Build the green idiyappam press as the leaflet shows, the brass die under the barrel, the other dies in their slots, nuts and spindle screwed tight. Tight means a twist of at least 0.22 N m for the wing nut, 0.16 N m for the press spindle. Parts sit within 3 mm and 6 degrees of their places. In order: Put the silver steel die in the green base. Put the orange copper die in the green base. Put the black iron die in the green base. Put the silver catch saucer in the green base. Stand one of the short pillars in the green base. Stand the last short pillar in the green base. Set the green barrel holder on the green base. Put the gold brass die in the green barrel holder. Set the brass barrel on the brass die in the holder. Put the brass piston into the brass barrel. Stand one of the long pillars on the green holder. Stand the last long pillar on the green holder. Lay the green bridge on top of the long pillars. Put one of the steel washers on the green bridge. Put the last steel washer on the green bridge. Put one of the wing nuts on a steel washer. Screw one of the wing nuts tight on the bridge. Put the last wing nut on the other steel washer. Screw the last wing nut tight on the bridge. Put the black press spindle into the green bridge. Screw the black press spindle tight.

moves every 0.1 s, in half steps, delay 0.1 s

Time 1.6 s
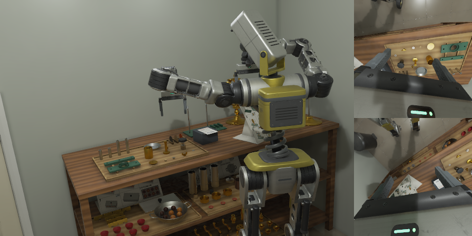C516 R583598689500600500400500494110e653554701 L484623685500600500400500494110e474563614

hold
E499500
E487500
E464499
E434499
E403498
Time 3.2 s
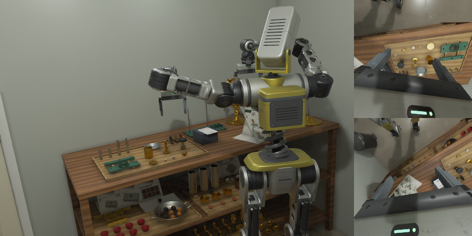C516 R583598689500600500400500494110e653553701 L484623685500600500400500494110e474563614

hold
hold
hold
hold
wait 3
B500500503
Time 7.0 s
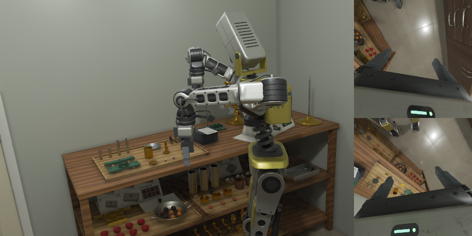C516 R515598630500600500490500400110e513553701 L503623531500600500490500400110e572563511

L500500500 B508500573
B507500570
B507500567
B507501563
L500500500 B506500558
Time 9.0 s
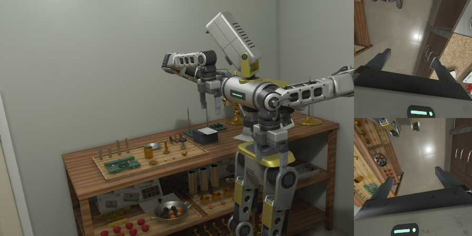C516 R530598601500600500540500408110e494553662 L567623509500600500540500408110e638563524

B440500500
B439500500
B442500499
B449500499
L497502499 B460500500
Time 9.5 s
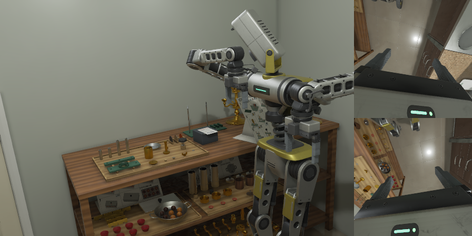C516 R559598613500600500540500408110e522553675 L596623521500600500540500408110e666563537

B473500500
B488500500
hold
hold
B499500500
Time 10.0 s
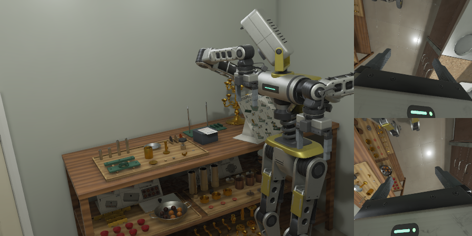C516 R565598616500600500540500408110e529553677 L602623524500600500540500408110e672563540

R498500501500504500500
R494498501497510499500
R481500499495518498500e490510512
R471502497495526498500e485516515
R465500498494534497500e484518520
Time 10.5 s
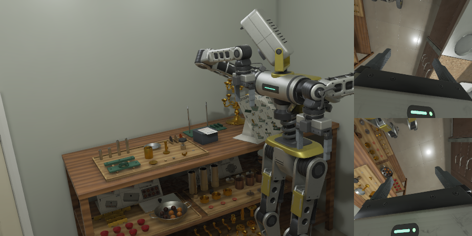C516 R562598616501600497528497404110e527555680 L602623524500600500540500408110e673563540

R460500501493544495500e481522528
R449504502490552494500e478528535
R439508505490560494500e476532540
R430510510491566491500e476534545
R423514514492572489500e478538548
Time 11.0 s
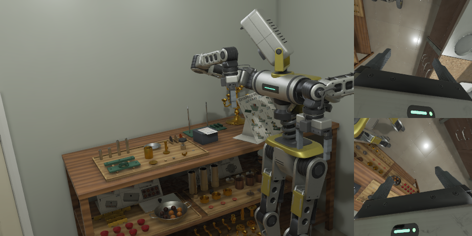C516 R547600617503599488478489403110e521563689 L602623524500600500540500408110e673563540

R417518519492580489500e480542552
R412524527492586489500e483546557
R408528536493592488500e486548562
R404536545494596485500e490548566
R402542555494600485500e496550568
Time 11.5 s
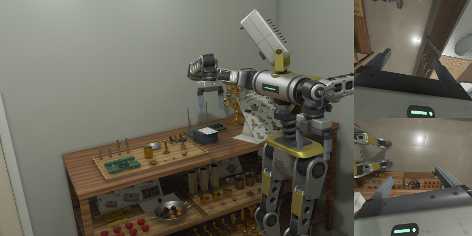C516 R524607625501598479414491451110e517575705 L602623524500600500540500408110e673563540

R403548565497604486500e501552570
R406552575497606486500e508546575
R412556586500606487500e514540572
R418558596501608488500e519542574
R422560605502608490500e524538574
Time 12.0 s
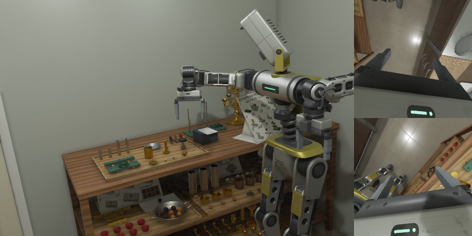C516 R499621646493598480411503545110e520588725 L602623524500600500540500408110e673564540

R431560612502606492500e530534568
R441560618503602494500e533530566
R449556620504598495500e537524564
R459552622504596498500e538520559
R469548623505592502500
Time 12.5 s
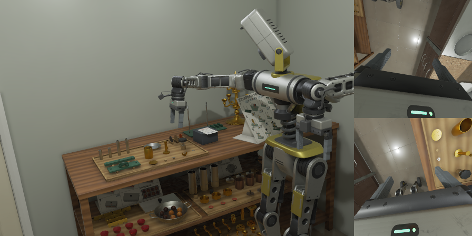C516 R484636678485599493484505599110e529595742 L602623524500600500540500408110e673563540

R477542621506584503500
R484536615507578505500
R490528608508572507500
R497522599509564509500
R498518590509556509500
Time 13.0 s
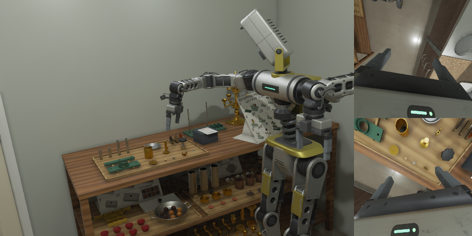C516 R480645708481597512552500586110e539595754 L602623524500600500540500408110e673563540

R501514579508548507500
R504510566506540506500
R503506553506532506500
R502504538505522504500
R502504524504514503500
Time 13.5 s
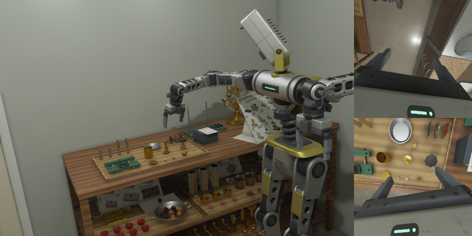C516 R481648724481595523578500563110e545594759 L602623524500600500540500408110e673563540

R502502512
R502500504501502502500
hold
hold
hold
R500512525500504500460
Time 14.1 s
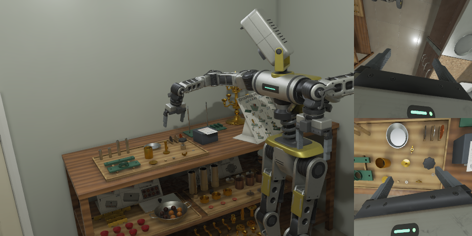C516 R481648726481595525580500561110e546594760 L602623524500600500540500408110e673563540

R500524550503506501460
R500536572504510503460
R500542584506512503460
R498542590506512503472
R500544589506512503500
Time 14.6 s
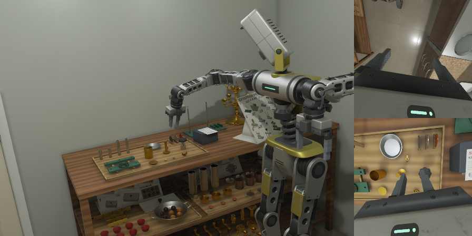C516 R481656742482594530584499554021e552593764 L602623524500600500540500408110e673563540

R501544590506512503500
R500542589505512504500
R502542588505512504500
R500542581506512503500
R501538556505508502500
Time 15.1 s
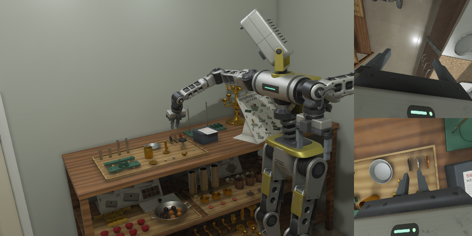C516 R481668766483592536590500544021e555592766 L602623524500600500540500408110e673563540

R499534528501504502500
R500520509501502502500
hold
hold
R500500500
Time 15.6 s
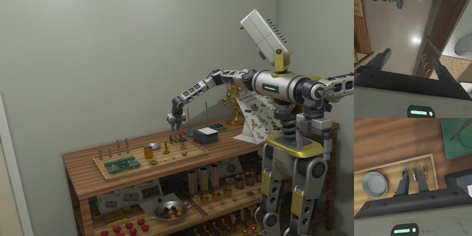C516 R481673772483591538591500541021e554593765 L602623524500600500540500408110e673563540

R500504500
R501520497
R500538496
R501540497
R501534497
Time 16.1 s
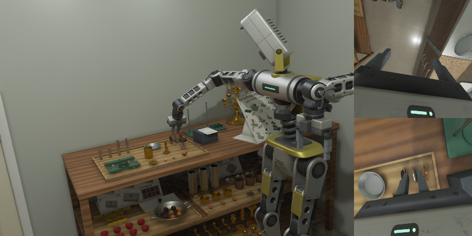C516 R481680771483591538591500541021e553595764 L602623524500600500540500408110e673563540

R500528500
R500526500
hold
R500504500
hold
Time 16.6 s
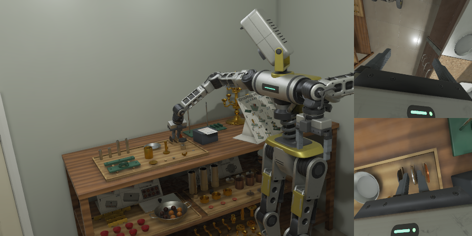C516 R481685771483591538591500541021e551597763 L602623524500600500540500408110e673563540

R500500500500500500478
hold
hold
hold
R500486500
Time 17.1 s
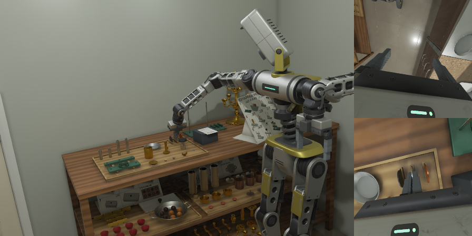C516 R481685771483591538591500541001e551597763 L602623524500600500540500408110e673563540

R500462500
R500448500
R500450500
R500464500
R500482500
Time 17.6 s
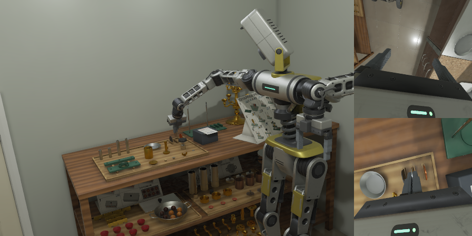C516 R481674771483591538591500541001e554593765 L602623524500600500540500408110e673563540

hold
hold
hold
R515480508
R533464519
R560466536
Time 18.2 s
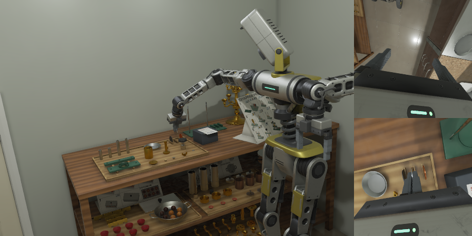C516 R483671772483591539591500541001e558590767 L602623524500600500540500408110e673563540

R584484546
R594494552
R594496552e574448515
R594494552e575450510
R594492552e573454504
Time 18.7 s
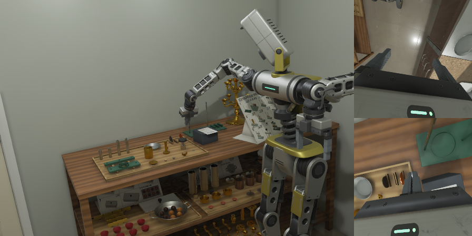C516 R506667785483591538591500541001e577576772 L602623524500600500540500408110e673564540

R595492554
R594494552
R594494552
R592494553
R593494555
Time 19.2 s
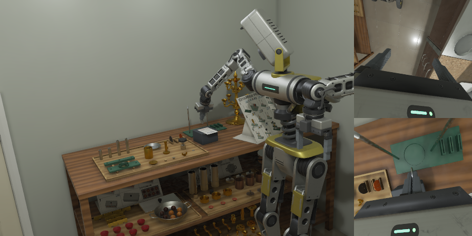C516 R531665798483591538591500541001e594565770 L602623524500600500540500408110e673564540

R591496556
R572508566e528494494
R546524577e503514505
R509542584e474542519
R483552579
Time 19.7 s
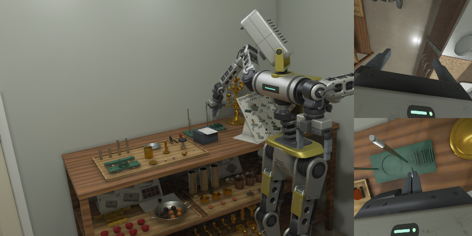C516 R549668816483591538591500541001e598566770 L603623524500600500540500408110e673563540

R475550554
R484540529
R492522511
hold
hold
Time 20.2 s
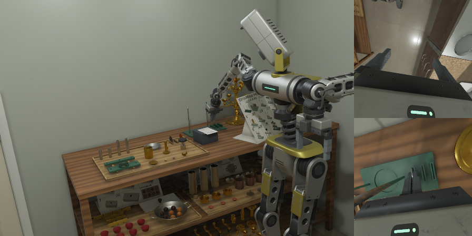C516 R545678827483591538591500541001e591575773 L602623524500600500540500408110e673563540

hold
R500502500
R501506497500498500500
R501510497
R501510497
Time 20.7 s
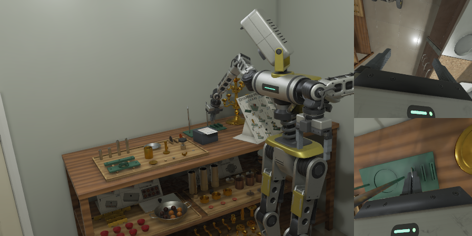C516 R545679826483591538591500542001e590575773 L602623524500600500540500408110e673563540

R502510499
R500510500
R500508500
R500508500
R500510500
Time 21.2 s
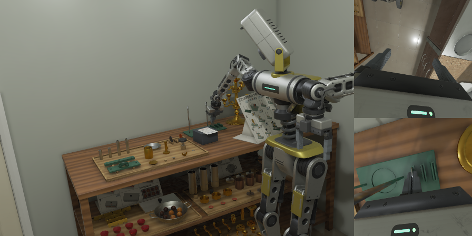C516 R545681826482591538591500542001e589576773 L602623524500600500540500408110e673563540

R500510500
R500510500
R500510500
hold
R500502500
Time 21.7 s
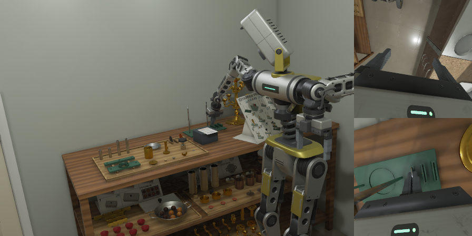C516 R545684826483591538591500542001e587578774 L602623524500600500540500408110e673563540

hold
hold
R500502500500500500513
hold
hold
hold
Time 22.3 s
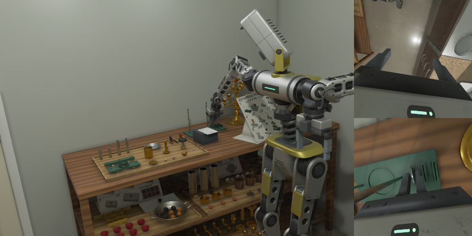C516 R545684826482591538591500542014e587578774 L602623524500600500540500408110e673564540

R503486494
R508460482
R511434469
R506420460e552442483
R483434450500500500508e534454484
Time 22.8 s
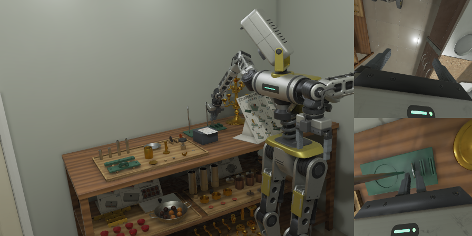C516 R547672820482591539591500542014e594567771 L602623524500600500540500408110e673563540

R447468440e496478493
R421496433e470504503
R412506434e461518507
R413506435e456524507
R413504435e452530508
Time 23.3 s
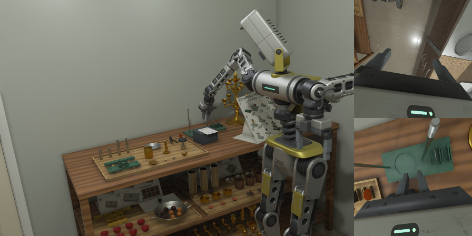C516 R528668804483591538591500542022e588568771 L602623524500600500540500408110e673564540

R413504435e451536506
R412506434
R412506434
R413504435
R414504437
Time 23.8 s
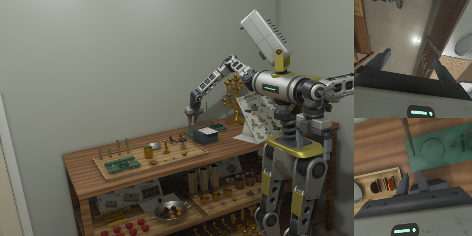C516 R505670786483591538591500542022e573578772 L602623524500600500540500408110e673564540

R414506437
R429510447
R454520465
R477520483500502500500
hold
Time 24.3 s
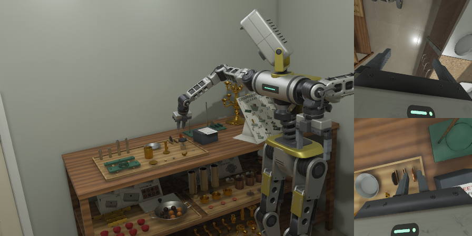C516 R489673775483591538591499541022e560589768 L602623524500600500540500408110e673564540

hold
hold
hold
R500522500
R502540499
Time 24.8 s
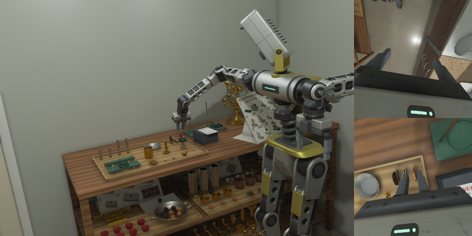C516 R489675775483591538591500541022e560589768 L603623524500600500540500408110e673564540

R502544499
R500534500
R500530500
R500524500
R500514500
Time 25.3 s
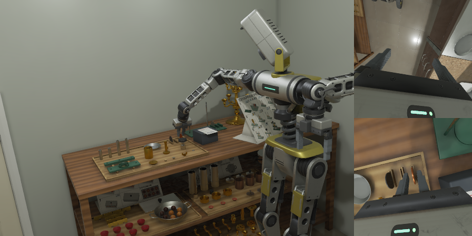C516 R489684775483591539591499541022e556593767 L602623524500600500540500408110e673564540

hold
hold
R500500500500500500478
hold
hold
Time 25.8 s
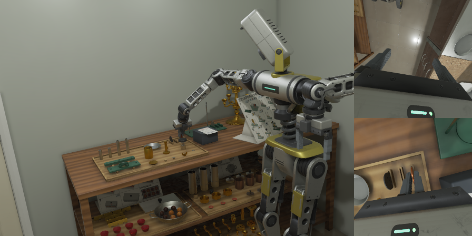C516 R489685775483591538591499541001e556593766 L602623524500600500540500408110e673564540

hold
R500496500
R500474500
R500452500
R500446500
R500454500
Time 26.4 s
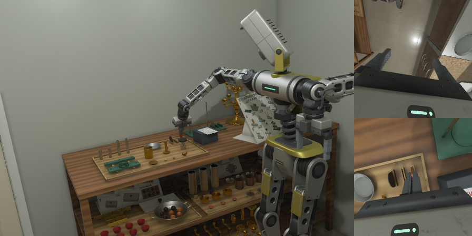C516 R489677774483591538591500541001e559590768 L602623524500600500540500408110e673564540

R500474500
R500492500
hold
hold
R514480509
R533462519
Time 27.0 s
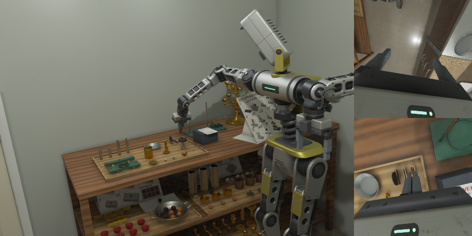C516 R490673775483591538591499541001e561588769 L602623524500600500540500408110e673564540

R561466533
R583484544e570450517
R591494551e573452513
R591494551
R594494552
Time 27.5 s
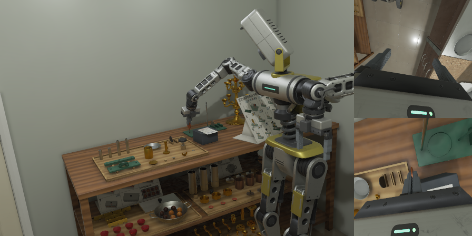C516 R508667785483591538591500541001e578575772 L602623524500600500540500408110e673563540

R594494552500498500500
R592494553
R591494551
R593494550e559468487
R594492552e556472486
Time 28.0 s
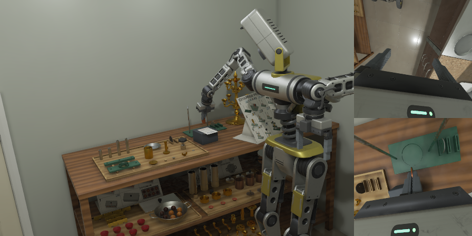C516 R533666799482591538591500542001e594563770 L602623524500600500540500408110e673563540

R592492553e551474484
R587496556
R569512565
R543526577
R508542582
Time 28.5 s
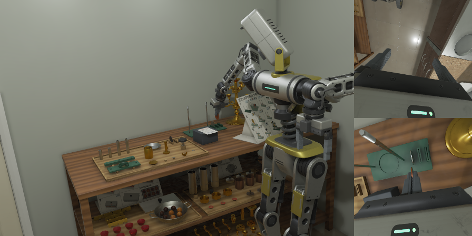C516 R555666815482591538591500542001e601561768 L603623524500600500540500408110e673563540

R481550578
R476548553
R484538529
R492522511
hold
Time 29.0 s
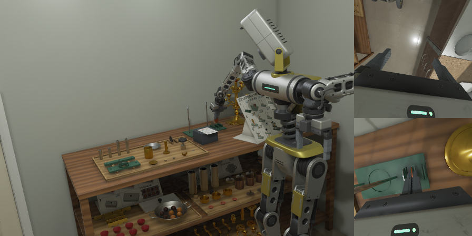C516 R552678829482591538591500542001e594574773 L602623524500600500540500408110e673563540

R500500500
hold
hold
R501504502
R502510504
R501512502
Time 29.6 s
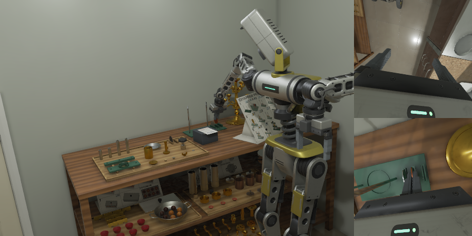C516 R552679830483591538591500542001e593575773 L602623524500600500540500408110e673563540

R502512499
R500510500
R500510500
R500500500
hold
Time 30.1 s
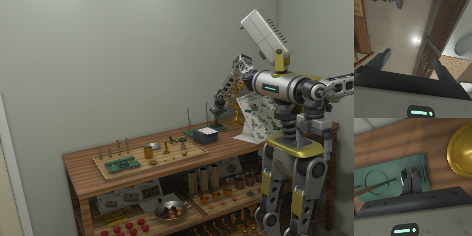C516 R552681829482591538591500542001e592576773 L603623524500600500540500408110e673563540

hold
hold
hold
hold
R500500500
R499502498
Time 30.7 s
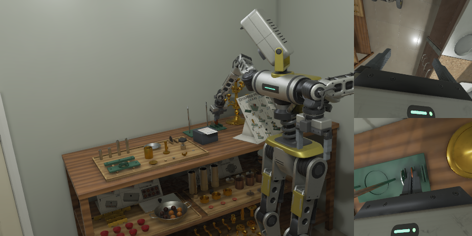C516 R552680830482591538591500542001e593576773 L602623524500600500540500408110e673563540

R497506499
R498508501
R499506503
R498506501
R499506498
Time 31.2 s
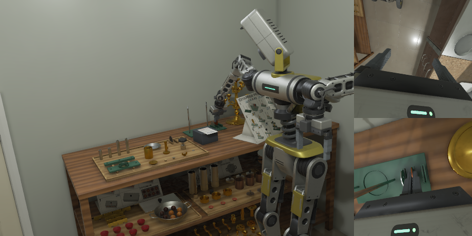C516 R552682830483591538591500542001e591577774 L602623524500600500540500408110e673563540

hold
R501504497
hold
R502502499
hold
